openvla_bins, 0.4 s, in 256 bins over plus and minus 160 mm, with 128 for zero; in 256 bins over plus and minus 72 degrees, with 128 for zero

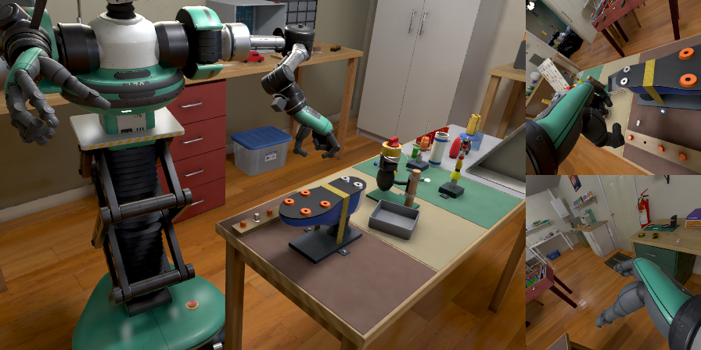R -264 -89 582, 78 63 4, -26 38 -89, 96, tips 15 -12 123, 21 106 124, 4 106 125, -13 107 122, -28 104 102. L 135 -43 1049, 0 87 49, -98 -10 17, 23, tips 16 -18 107, 17 -69 108, 6 -44 74, -10 -40 66, -21 -39 60. Base. Camera 614, 5 -88 -46

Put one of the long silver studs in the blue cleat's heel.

128 128 128 128 128 128 255 128 128 128 128 128 128 128 128 128 128 128 128 128 128 128 128 141 137 127 154 141 43 128 126 128 128 129 128 129 128 128 128 128 129 128 127 128 128 128 128
